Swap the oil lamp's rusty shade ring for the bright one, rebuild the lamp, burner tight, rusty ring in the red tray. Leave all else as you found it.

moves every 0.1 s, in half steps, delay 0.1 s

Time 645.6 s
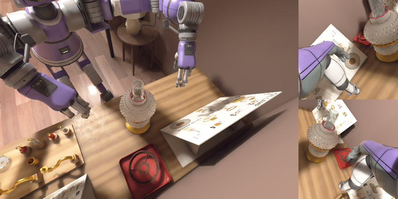C559 R448597298500600500594500465060t515509624i524584626m506584626r490541566e358575285 L535609347500600500492500600079t515501624i524406626m507406626r490460566e514581438

done
